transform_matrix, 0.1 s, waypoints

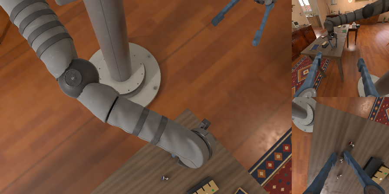R 648 39 19, 1 -1 -100, 73 69 0, 26. L 379 309 229, 50 -77 -39, -87 -43 -25, 124. Camera 651 -96 904, -26 11 -96, 38 92 0
right matrix: -0.689 0.725 0.008 0.648 0.725 0.689 -0.007 0.039 -0.011 0.001 -1.000 0.019; gripper: 0.026
left matrix: -0.021 -0.866 0.500 0.379 -0.463 -0.435 -0.772 0.309 0.886 -0.248 -0.392 0.229; gripper: 0.124

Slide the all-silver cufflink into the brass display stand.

right matrix: -0.689 0.725 0.010 0.648 0.725 0.689 -0.007 0.039 -0.012 0.002 -1.000 0.018; gripper: 0.011
left matrix: -0.021 -0.866 0.500 0.379 -0.463 -0.435 -0.773 0.309 0.886 -0.247 -0.392 0.229
